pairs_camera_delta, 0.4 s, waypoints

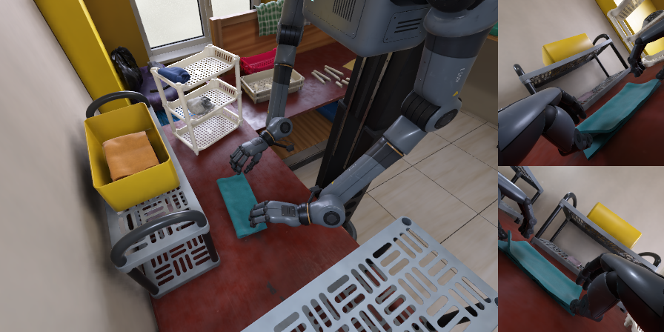R -25 15 917, -43 82 38, -69 -3 -72, 28, tips 17 24 124, 26 69 125, 6 69 125, -15 69 121. L 36 166 781, -55 46 70, 84 35 42, 29, tips 17 -24 123, 26 -69 125, 6 -70 125, -15 -69 121. Base. Camera 743, -3 -66 -75

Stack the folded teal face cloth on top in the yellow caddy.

R: position x=+13 y=-31 z=-8 rotation rx=+3.2 ry=+2.7 rz=-4.4 grip=-1 thumb thumb_x=+0 thumb_y=-1 thumb_z=+0 index index_x=+0 index_y=+0 index_z=+0 middle middle_x=+0 middle_y=+0 middle_z=+0 ring ring_x=+0 ring_y=+0 ring_z=+0 | L: position x=+15 y=-22 z=-20 rotation rx=-2.9 ry=+6.5 rz=-9.8 grip=+1 thumb thumb_x=+0 thumb_y=+1 thumb_z=+0 index index_x=+0 index_y=+0 index_z=+0 middle middle_x=+0 middle_y=+0 middle_z=+0 ring ring_x=+0 ring_y=+0 ring_z=+0 | base forward=+0 left=+0 turn_left=+0.1
